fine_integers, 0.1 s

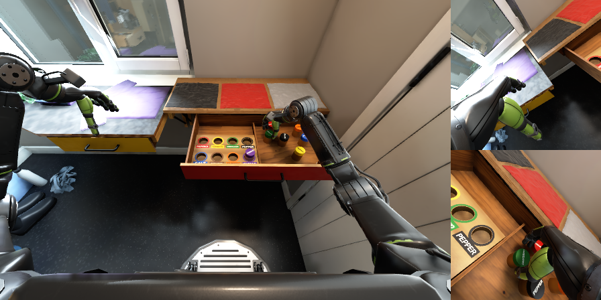R 614 -204 61, 0 1 -100, 95 30 1, 54, tips 15 12 125, 24 81 126, 7 81 125, -10 40 66, -21 39 60. L 480 383 239, 0 0 -100, -100 0 0, 96, tips 15 12 123, 21 -106 124, 4 -106 125, -13 -107 122, -28 -104 102. Base. Head 0 50. Camera 99 1 543, 64 0 -77, 0 -100 0
61380,-20392,6112,-18582,-25296,-144,5395,1501,1231,12458,2403,8108,12571,662,8143,12532,-963,3981,6636,-2145,3898,5985,48011,38280,23887,22198,-22195,-4,9600,1502,1196,12309,2112,-10565,12424,401,-10618,12530,-1256,-10691,12154,-2816,-10436,10223,0,0,0,7,8732

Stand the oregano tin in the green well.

61347,-20330,5131,-18612,-25305,-161,5363,1502,1263,12458,2405,8089,12570,656,8203,12526,-968,4030,6586,-2156,3897,5926,48016,38305,23877,22206,-22203,-1,9600,1501,1196,12309,2112,-10565,12424,401,-10618,12530,-1257,-10691,12154,-2817,-10436,10223,-3,-9,-5,36,8722
